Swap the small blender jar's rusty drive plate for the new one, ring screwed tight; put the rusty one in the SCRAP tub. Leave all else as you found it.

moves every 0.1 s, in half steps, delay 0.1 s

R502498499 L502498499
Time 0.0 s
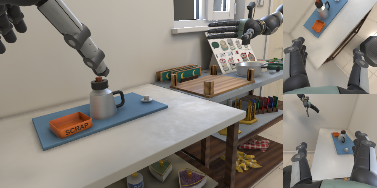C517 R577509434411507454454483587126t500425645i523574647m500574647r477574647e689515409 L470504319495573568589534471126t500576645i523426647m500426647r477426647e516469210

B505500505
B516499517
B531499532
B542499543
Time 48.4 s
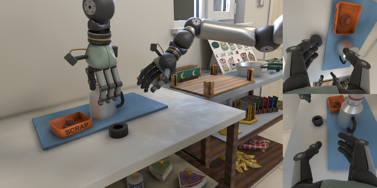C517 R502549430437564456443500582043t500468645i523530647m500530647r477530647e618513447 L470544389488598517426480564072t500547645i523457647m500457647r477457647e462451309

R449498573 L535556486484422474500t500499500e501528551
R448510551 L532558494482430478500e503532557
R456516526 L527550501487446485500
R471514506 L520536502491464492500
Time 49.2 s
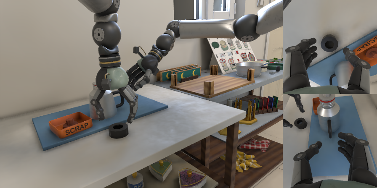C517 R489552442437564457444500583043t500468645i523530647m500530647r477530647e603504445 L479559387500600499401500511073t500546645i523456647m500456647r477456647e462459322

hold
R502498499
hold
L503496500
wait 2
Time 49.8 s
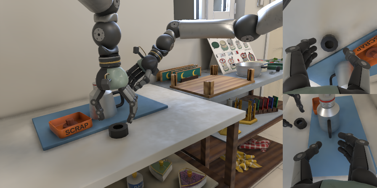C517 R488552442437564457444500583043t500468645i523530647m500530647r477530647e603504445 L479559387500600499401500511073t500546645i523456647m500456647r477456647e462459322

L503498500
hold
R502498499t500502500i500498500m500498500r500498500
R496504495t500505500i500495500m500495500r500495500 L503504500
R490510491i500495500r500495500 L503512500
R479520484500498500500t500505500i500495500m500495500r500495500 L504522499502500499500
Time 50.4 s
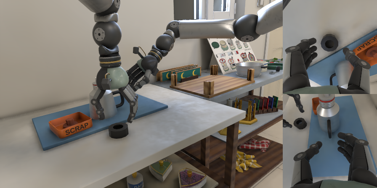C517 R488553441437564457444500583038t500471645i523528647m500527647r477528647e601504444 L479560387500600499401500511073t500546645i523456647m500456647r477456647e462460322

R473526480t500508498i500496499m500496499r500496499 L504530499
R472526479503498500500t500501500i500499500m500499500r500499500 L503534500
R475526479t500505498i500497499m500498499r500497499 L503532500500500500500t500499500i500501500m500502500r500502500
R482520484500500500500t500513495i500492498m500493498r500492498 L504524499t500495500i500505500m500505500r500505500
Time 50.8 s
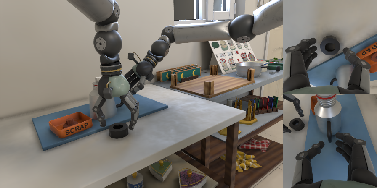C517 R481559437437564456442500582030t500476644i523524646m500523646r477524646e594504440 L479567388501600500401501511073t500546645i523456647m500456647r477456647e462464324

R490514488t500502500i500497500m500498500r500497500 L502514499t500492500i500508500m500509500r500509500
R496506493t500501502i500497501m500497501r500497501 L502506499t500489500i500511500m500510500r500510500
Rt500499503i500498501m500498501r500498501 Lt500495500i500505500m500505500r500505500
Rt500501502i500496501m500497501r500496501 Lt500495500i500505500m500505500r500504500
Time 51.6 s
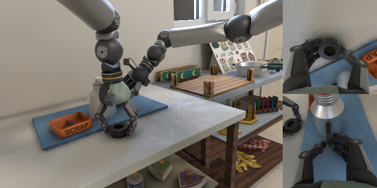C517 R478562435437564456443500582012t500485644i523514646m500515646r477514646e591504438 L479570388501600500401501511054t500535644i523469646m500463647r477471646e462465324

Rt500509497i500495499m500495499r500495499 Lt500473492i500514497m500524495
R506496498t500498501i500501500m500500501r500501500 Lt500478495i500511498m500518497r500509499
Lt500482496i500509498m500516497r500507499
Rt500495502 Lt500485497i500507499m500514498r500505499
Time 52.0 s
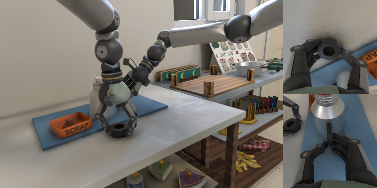C517 R479562435437564456442500582009t500487643i523512646m500515646r477512646e592504438 L479570387501600500401501511053t500534644i523470646m500463647r477472645e462465324

Lt500487497i500506499m500513498r500504499
Rt500499500 Lt500488498i500505500m500515498r500503500
hold
L503492500500498500500t500489499r500503500
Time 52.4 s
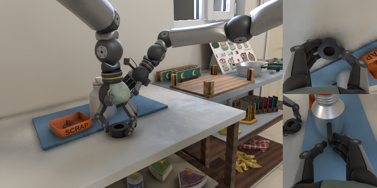C517 R479562435437564456443500582015t500483645i523515646m500516647r477515646e592504438 L479570387501600500401501511054t500535644i523470646m500463647r477472646e462465324

L503480500500494500500t500489498i500504499m500514498
L501460502501482502500m500512498r500502499
L498438507505462503500t500490499i500502500m500510499r500501500e501472492
L494422515511442507500e503450487
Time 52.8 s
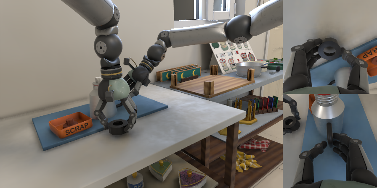C517 R479562435437564456442500582014t500483645i523515646m500516647r477515646e592504438 L479564388500600501400500501054t500536645i523470646m500464647r477472646e462462322

L489412525518424509500t500491499m500512498r500501500e504448486
L487414531522414508500r500501500e505454488
L484422537523410502500t500492499m500509499e508456494
Rm500499499 L480430542520408496500e512462511
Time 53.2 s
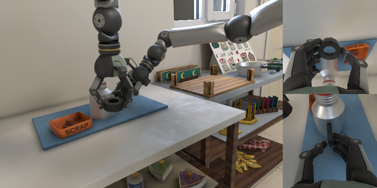C517 R479562435437564456442500582014t500483645i523515646m500516647r477515646e592504438 L476546394492599512416499445054t500536645i523470647m500464647r477472646e463451319

L477432548515406490500t500493499i500501500r500500499e517458527
L477438550507408484500i500501499m500510498e528450547
L475440557499410480500m500511498e536456569
L471446563492412481500t500492499i500502499r500501500e547464588
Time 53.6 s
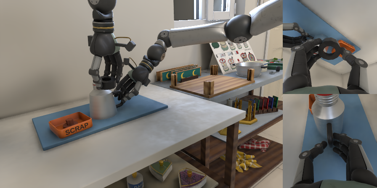C517 R479562435437564456442500582014t500483645i523515646m500516647r477515646e592504438 L470532405491599513473510404055t500536645i523470647m500464647r477471645e469441327

Rm500498499 L468456568487416482500t500490498i500503499m500512498r500502500e565468610
L470474567489426486500t500488498i500504500m500513498e570484613
L475500554494442492500r500503500e556512596
Rm500499500 L483518535496460495500r500502500
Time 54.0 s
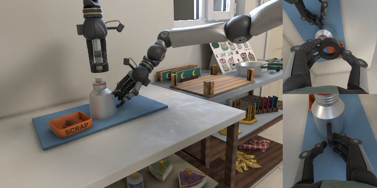C517 R479562435437564456443500582014t500483645i523515646m500515646r477515646e592504438 L463525420499600501532501405054t500536645i523470646m500464647r477472646e482437349

L492524515499476498500t500489498i500503499m500512498
L498518501500488500500t500490498m500510498r500501500
L500508497501496502500t500491498i500502499
Lt500492499m500511498
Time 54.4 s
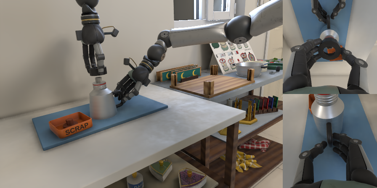C517 R479562435437564456443500582014t500483645i523515646m500515646r477515646e592505439 L461529423501600499547498412054t500536645i523470646m500464647r477472646e484441353

Rm500498500 L503498497t500491499i500502500m500512498r500501500
Lt500490498i500503500m500513498
L503504497t500489498r500502500
L503516497
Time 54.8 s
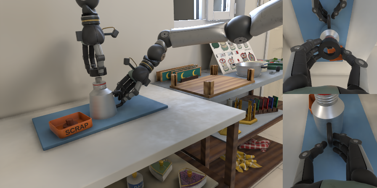C517 R479562435437564456443500582014t500483645i523515646m500515647r477515646e592505438 L461530423500600499548499412054t500536645i523470646m500464647r477472646e483441353

L502526499t500490498
L502528499m500512498
L502526499t500491499i500502500m500511499r500501500
L503520497
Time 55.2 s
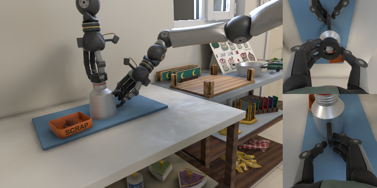C517 R479562435437564456443500582014t500483645i523515646m500515647r477515646e592505438 L460537423501600499547499412054t500536645i523470646m500464647r477472646e482445354

L503514497t500492499
L503514497
L502510499500506500500
L502504499500520500500t500492499m500510499r500501500
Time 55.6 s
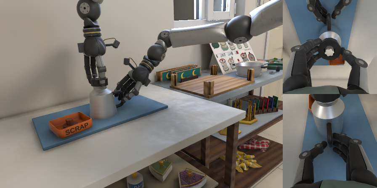C517 R479562435437564456443500582013t500483645i523515646m500515647r477515646e592505438 L460539423501600499546499411055t500536645i523470647m500464647r477472646e482446354

L503500497500538500500i500501500
Rm500500499 L503500497500558500500t500493499
Rm500501500 L503500497500578500500m500509499
L503500497498596501500e509502514
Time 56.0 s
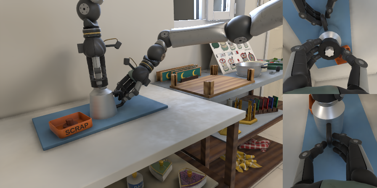C517 R479562435437564456442500582013t500483645i523515646m500514646r477515646e592505438 L460540423501600500505500400055t500536645i523470647m500464647r477471646e482444354

L503500497498604501500e505512512
L503500497499608498500e503512510
L503500497499606498500
L503500497500608500500e506506511
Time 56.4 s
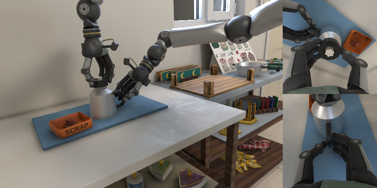C517 R479562435437564456442500582013t500483645i523515646m500515647r477515646e592504438 L460540423501600499433500426055t500536645i523470647m500464647r477471646e482444354

L505500496500610500500e503512510
L502502496498608501500m500511498r500500499e505508509
L503502497498606501500e506506511
L503500497500610500500m500510499e505506509
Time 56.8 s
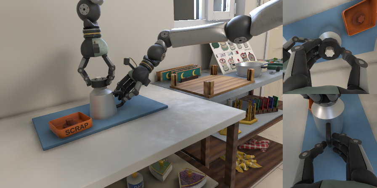C517 R479562435437564456443500582013t500483645i523515646m500515647r477515646e592504438 L461540423501600499400501500054t500536645i523470647m500464647r477471646e482445354

L502500496500606500500t500491498i500502499m500511498r500501499e504506507
L502500496500608500500t500488498i500503499r500503500e504508507
L502500496500610500500m500512498e505506509
L502500499500608500500t500487498r500503500e505506509
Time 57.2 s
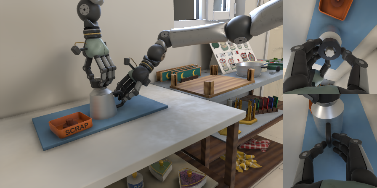C517 R479562435437564456443500582014t500483645i523515646m500515647r477515646e592505438 L461540423501600499431501572054t500536645i523470646m500464647r477472646e482445354

L502500499500608500500t500493499i500501500m500506499r500501500e504508507
L502500499500608500500t500501500i500500501m500501500r500500499e504508507
L500500497500594500500i500499500m500499500r500499500
L500500497500576500500t500501500r500499500e504506507
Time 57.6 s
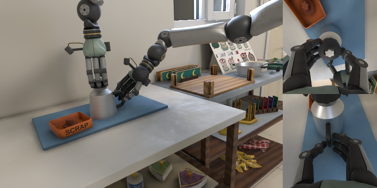C517 R479562435437564456443500582014t500483645i523515646m500515647r477515646e592505438 L461540423501600499495501600056t500537645i523470647m500463647r477471646e482445354

L502500499500550500500t500501500i500499499m500499500r500498500
L502500499500524500500t500501500i500498500m500499500r500498500e502510506
Rt500501500 L503498497500490500500t500505500i500494500m500495500r500494500
L503498497500456500500t500508500i500488500m500492500r500486500
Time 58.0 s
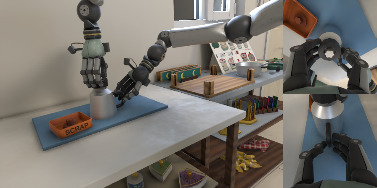C517 R479562435437564456442500582014t500483645i523515646m500515647r477515646e592505438 L461540423501600499521501598060t500539645i523468646m500461647r477469646e482446354

Rt500501501 L502498499501430502500t500509500i500488500m500492500r500486501
L503498497500410500500t500505500m500496500r500490501
L503498497500400500500m500499500
Rt500501500 L503500497498396501500m500501500r500499500e504512507
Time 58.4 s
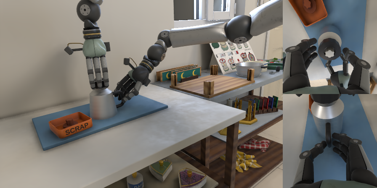C517 R479562435437564456443500582014t500483646i523515646m500515647r477515646e592505438 L460540423501600499459501591073t500546645i523456646m500455647r477456647e480450354

L503498497498396501500e508502509
L503496497500398500500e505502506
Rt500501499 L503498497500396500500
L503500497500398500500e505506509
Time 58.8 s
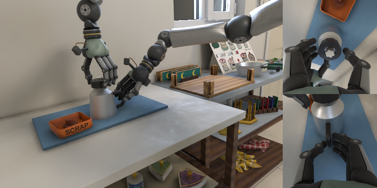C517 R479562435437564456443500582013t500483646i523515646m500515647r477515646e592505438 L460540423501600499407501536073t500546645i523456646m500455647r477456647e480450354

L503500497500396500500e506500508
L502496499500396503500e506502508
L503498497500396503500e506504511
L503498497500396500500e506504511
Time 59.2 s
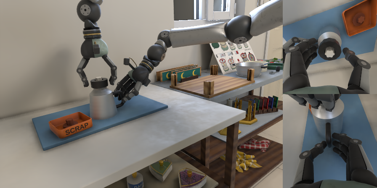C517 R479562435437564456443500582013t500483645i523515646m500515647r477515646e592505438 L460540423500600499409500459073t500546645i523456646m500455647r477456647e481450354

Rt500501499 L503498497500398500500e505508509
L503498497500396500500e504508507
L503498497501396502500e504504507
L502498499501396502500e505504509
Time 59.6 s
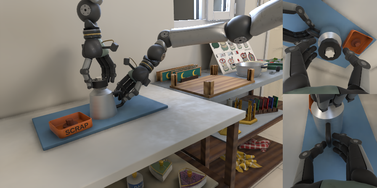C517 R479562435437564456442500582014t500483645i523515646m500515647r477515646e592504438 L460540423500600499464499407073t500546645i523456646m500455647r477456647e480450354

L503498497500396500500e506502508
L503500497500398500500e506502508
L503498497500398500500
L503498497501398502500e505506512
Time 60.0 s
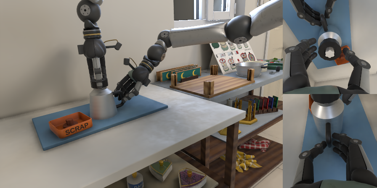C517 R479562435437564456443500582013t500483645i523515646m500515647r477515646e592505438 L461540423501600499540499409073t500546645i523456646m500455647r477456647e480450354

L503500497500404500500t500497500i500504500m500503500r500503500
L504498499500418500500t500493500i500507500m500507500r500507500
Rt500501500 L503498497500444500500t500490500i500510500m500510500r500510500e504508507
Lt500499500i500501500m500501500r500501500
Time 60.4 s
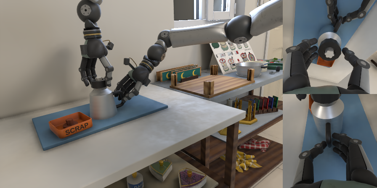C517 R479562435437564456443500582013t500483645i523515646m500515647r477515646e592505438 L461541423501600499585499448062t500541645i523462646m500461647r477461647e480451354

L502496499501494502500t500491499i500505500m500505500r500505500
Lt500499500i500501500m500502500r500501500
Lt500495500i500505500m500505500r500505500
Lt500495500i500502500m500503500r500502500
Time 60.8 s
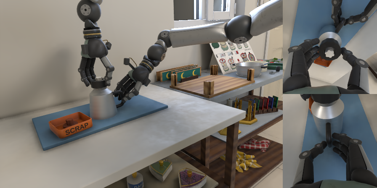C517 R479562435437564456443500582013t500484645i523515646m500515647r477515646e592505438 L461540423500600499587499450057t500538645i523465646m500463647r477464647e480451354

L503500497500514500500t500481496i500509499m500509499r500509499
L503500497500538500500t500469490i500514497m500516497r500514497
L502498499500564500500t500467488i500515496m500519496r500515496
Rt500499500 L502500499500590500500t500471491i500514497m500521496r500513497
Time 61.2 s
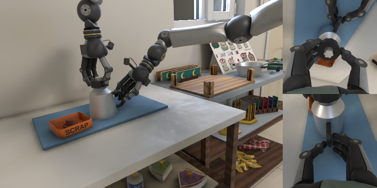C517 R479562435437564456442500582013t500484645i523515646m500515647r477515646e592504438 L461540423501600499570499429053t500533644i523470646m500462647r477470646e480450354

L502498499500602500500t500479494i500510498m500517497r500509498
L503498500500606500500t500483496i500507499m500515498r500506499e517480512
L503500500500606500500t500487497i500505499m500513498r500505499e515486511
Rt500501500 L503498497500606500500t500488498m500512499r500503500e509500514
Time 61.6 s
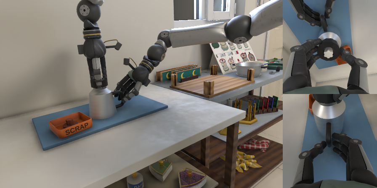C517 R479562435437564456442500582014t500482645i523515646m500515647r477515646e592505438 L460541423500600499498499400053t500533644i523470646m500462647r477470646e482445354

L503500497500602500500t500490499i500504500m500511499e505504509
L503500497500604500500m500513498r500503500e504506507
L503500497500606500500i500503500r500502500e503510510
Rt500502500 L503500497500604500500m500512498e503510510
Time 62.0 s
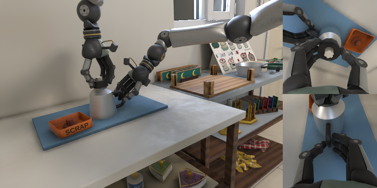C517 R479562435437564456442500582014t500483645i523515646m500515647r477515646e592504438 L460541423500600499428500431054t500535645i523470646m500463647r477470646e482445354

L504500499500606500500t500490498i500502500m500509499r500501500e506506511
L504500499500606500500t500491498i500501500e506506511
L504500499500606500500m500510499e503510510
L503500497500604500500e503508510
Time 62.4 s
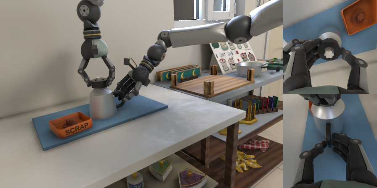C517 R479562435437564456443500582013t500483645i523515646m500515647r477515646e592505438 L460541423500600499400500502054t500535645i523470646m500463647r477470646e482446354

L503500497499606498500e505508509
L503500497500604500500t500490499i500502500m500511499e506508513
L504500499500606500500t500489498i500502499e504508507
L503500497500606500500e504506507
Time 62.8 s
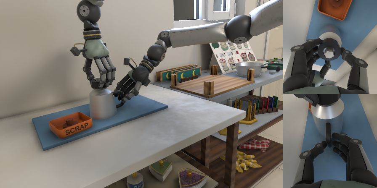C517 R479562435437564456442500582013t500484645i523515646m500515647r477515646e592504438 L460541423501600499433501574054t500535645i523470646m500463647r477470646e482446354

L503500497500604500500t500495499i500501500m500505499e505506509
L503500497500604500500t500500499i500500501m500500499r500499500e505506509
Rt500500499 L503498497500594500500t500501500i500499500m500499500e504508507
L503498497500576500500i500499500
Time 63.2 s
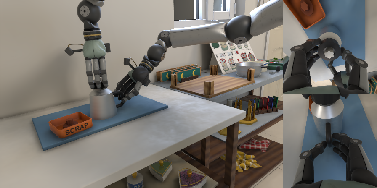C517 R479562435437564456443500582013t500484645i523515646m500515647r477515646e592505438 L461541423501600499502501600057t500536645i523470647m500462647r477470646e482446354

L502498499500552500500t500501500i500498500m500499500r500498500
L502498499500522500500t500501500m500499500r500498500
L503498497500488500500t500505500i500494500m500495500r500494500
L503498497500456500500t500509500i500489500m500492500r500489500
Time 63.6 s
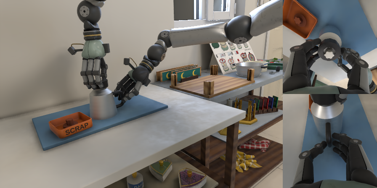C517 R479562435437564456443500582013t500483645i523515646m500515647r477515646e592505438 L461541423501600499521501598060t500538645i523467647m500460647r477467646e483445354

L503498497500430500500i500488500m500492500r500488500
L500498497501410502500m500495500r500492500
L502500496501400502500m500499500
L503500497500396500500m500501500e499520508
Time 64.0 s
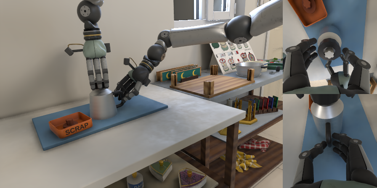C517 R479562435437564456443500582013t500483644i523515646m500515647r477515646e592505438 L460541423500600500458501591075t500545645i523456647m500453647r477456646e480449353

L503498497500398500500m500502500
Rt500501500 L503496497498398501500e506510511
L503500497498398501500e510502512
L503498500500396500500e508502509
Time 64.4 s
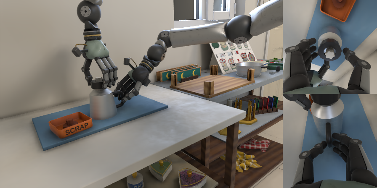C517 R479562435437564456442500582013t500484644i523515646m500515647r477515646e592505438 L460541423500600499406501535074t500546645i523456647m500455647r477456646e480450354

Rt500500501 L503498497500396500500e505508509
L503498497500398500500e505504506
L503498497501398502500e505502509
L503498497501396502500e505502509
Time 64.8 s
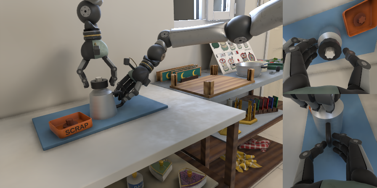C517 R479562435437564456443500582014t500483645i523515646m500515647r477515646e592505438 L460541423501600499408500460073t500546645i523456647m500455647r477456646e480450354

L503498497500396500500e505506509
L503498497500396500500e506504511
L503498497500396500500e505506509
Rt500500499 L503498497500398500500e506506511
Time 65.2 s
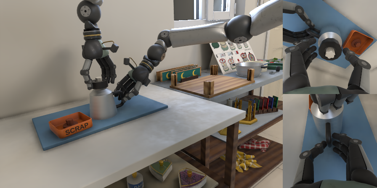C517 R479562435437564456442500582014t500483646i523515646m500515647r477515646e592504438 L461541423501600499464499407073t500546645i523456647m500455647r477456646e480450354

L503498497500398500500e505508509
L502498499500396503500e504506505
L502500499500396503500e506502508
L503498497500398500500
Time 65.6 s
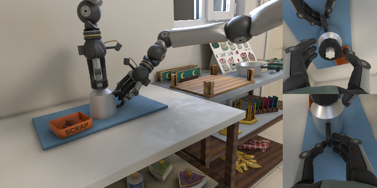C517 R479562435437564456443500582014t500483645i523515646m500515647r477515646e592504438 L460541423500600499540499408073t500546645i523456647m500455647r477456646e480450354

L503498497500404500500t500496500i500504500m500503500r500504500e504510507
L502500496500416500500t500493500i500507500m500507500r500507500e504502505
L503496497501442502500t500490500i500510500m500510500r500510500
L503496497501474502500t500494500i500505500m500511500r500505500
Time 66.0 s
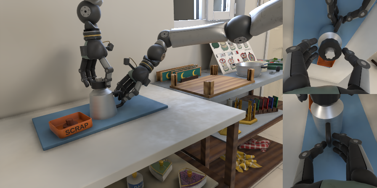C517 R479562435437564456443500582014t500483645i523515646m500515647r477515646e592504438 L460541423501600499585499447063t500541645i523461647m500460647r477462646e480451354

Lt500495500i500505500m500505500r500505500
Lt500499500i500504500m500500499r500504500
Lt500487498i500506499m500506499r500506499
Lt500475494i500512498m500514498r500512498
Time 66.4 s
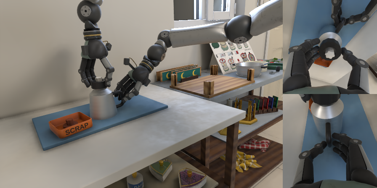C517 R479562435437564456443500582014t500483645i523515646m500515647r477515646e592504438 L461541423500600499586499450056t500537645i523467646m500464647r477468646e480451354

Lt500465488i500516496m500520496r500516496
Lt500472491i500511498r500512498
L503500497t500475493i500511498m500519497r500512498
Lt500481496i500507499m500516498r500508499
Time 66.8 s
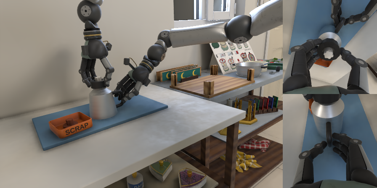C517 R479562435437564456443500582014t500483645i523515646m500515647r477515646e592504438 L461541423500600499586499449053t500533644i523471646m500463647r477471646e480451353

Lt500485497i500505499m500514498r500506499
Lt500488498i500503500m500512499r500504500
L502500499499504498500t500491499i500501500m500510499r500503500
L502500499499524498500t500492499m500509499r500502500
L502500499500550500500t500492499i500501500
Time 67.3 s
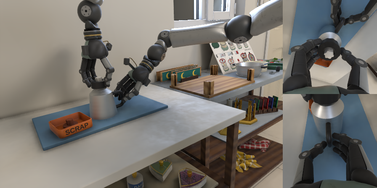C517 R479562435437564456442500582014t500483645i523515646m500515647r477515646e592504438 L461541423501600499584499446054t500535645i523470646m500463647r477471646e480451354

L502500499500576500500m500511499r500501500
L503500497500594500500
L502498499500602500500e515480508
L502498499499602498500
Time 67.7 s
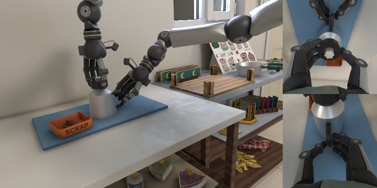C517 R479562435437564456442500582014t500483645i523515646m500515647r477515646e592505438 L460541423500600499540499408054t500535645i523470646m500464647r477471646e481447354

L504498499499602498500t500492499m500509499e510496509
L503500497500600500500e501510507
L502500496500600500500e501510507
R503498497 L503500497499600498500m500510499e505510509
